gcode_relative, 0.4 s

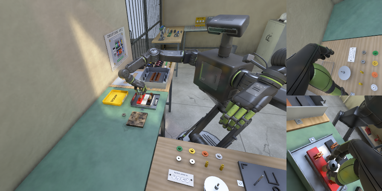R 484 -273 929, 0 0 -100, -98 19 0, 22, tips 15 28 124, 24 65 125, 6 65 125, -10 43 56, -22 42 51. L 337 373 1171, 0 0 -100, -100 0 0, 96, tips 15 12 123, 21 -106 124, 4 -106 125, -13 -107 122, -28 -104 102. Base. Camera 739 587 1537, -25 -78 -58, -93 36 -8

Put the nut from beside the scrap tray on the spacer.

T1 G91 G1 X1.0 Y-1.8 Z0.6 A0.1 B-0.6 C-45.2 S6.9
T2 G91 G1 X0.0 Y-0.4 Z0.1
